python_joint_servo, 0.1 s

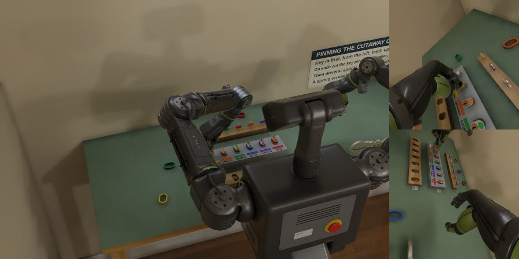R joints 115 78 -105 100 117 -67 -35, 447 -344 954, 0 0 -100, 58 81 0, 50, tips 15 14 124, 24 79 125, 6 79 125, -10 40 66, -22 39 59. L joints 108 9 -115 83 97 -105 157, 490 98 882, 1 -1 -100, -1 -100 1, 0, tips 15 -45 121, 23 -52 124, 6 -51 123, -10 -40 63, -21 -39 57. Torso joints 315. Base. Camera -745 488 1998, 75 -20 -63, -29 -96 -4
right.servo_j([2.011, 1.355, -1.833, 1.743, 2.042, -1.176, -0.611])
right.gripper.move(0.050)
right.move_thumb(0.015, 0.014, 0.124)
right.move_index(0.024, 0.079, 0.125)
right.move_middle(0.006, 0.079, 0.125)
right.move_ring(-0.010, 0.040, 0.066)
right.move_little(-0.022, 0.039, 0.059)
left.servo_j([1.891, 0.148, -2.004, 1.445, 1.696, -1.829, 2.738])
left.gripper.move(0.000)
left.move_thumb(0.015, -0.045, 0.121)
left.move_index(0.023, -0.052, 0.124)
left.move_middle(0.006, -0.051, 0.123)
left.move_ring(-0.010, -0.040, 0.063)
left.move_little(-0.021, -0.039, 0.057)
torso.move(0.315)
base.move(0.000, 0.000, 0.000)

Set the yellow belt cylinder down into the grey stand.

right.servo_j([2.010, 1.355, -1.834, 1.742, 2.042, -1.176, -0.612])
left.servo_j([1.885, 0.128, -2.016, 1.433, 1.688, -1.839, 2.735])
left.gripper.move(0.003)
left.move_thumb(0.015, -0.038, 0.124)
left.move_index(0.024, -0.056, 0.125)
left.move_middle(0.006, -0.056, 0.125)
left.move_ring(-0.010, -0.040, 0.066)
left.move_little(-0.022, -0.039, 0.059)
